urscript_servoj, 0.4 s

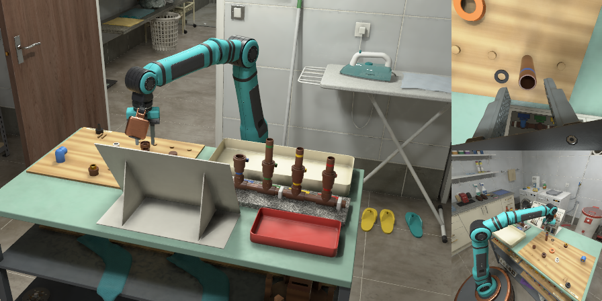R joints -8 10 83 0 87 -45, 752 96 1011, 0 0 -100, -80 60 0, 43. Base. Camera 1664 1472 1811, -61 -65 -46, -73 68 2
servoj([-0.1383, 0.1706, 1.4470, 0.0009, 1.5231, -0.7838])
rq_move(156)
set_base([0.000, 0.000, 0.0000])

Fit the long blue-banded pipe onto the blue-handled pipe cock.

servoj([-0.1388, 0.1692, 1.5243, 0.0008, 1.4472, -0.7833])
set_base([0.000, 0.000, -0.0002])
